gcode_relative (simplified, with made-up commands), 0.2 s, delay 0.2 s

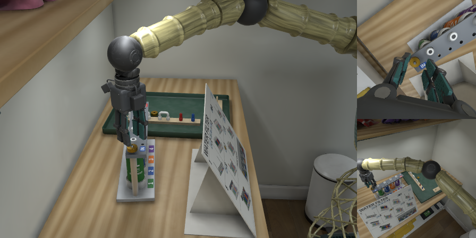R 924 155 1026, -1 0 -100, -76 -65 0, 40. Base. Camera 814 1047 1557, -2 -88 -48, -100 2 0

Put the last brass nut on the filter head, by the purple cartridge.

G91 G1 X-2.7 Y-40.6 Z4.7 A-0.1 B-0.1 C-2.3 S47.9
